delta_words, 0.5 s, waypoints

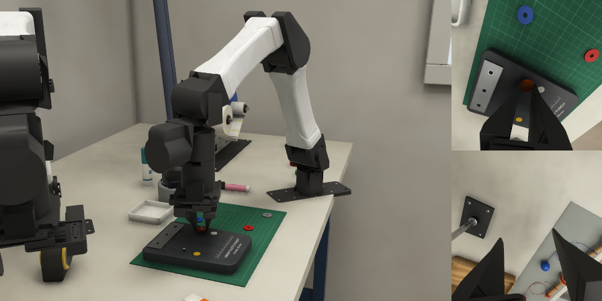R -237 307 522, -2 100 5, 95 1 31, 75. L -45 397 804, -1 100 -1, 100 1 -8, 19. Camera 1184, 0 30 95, 100 0 0

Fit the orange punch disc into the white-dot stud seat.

R right 0 L left 1 down 3 tipaway 0 open 15
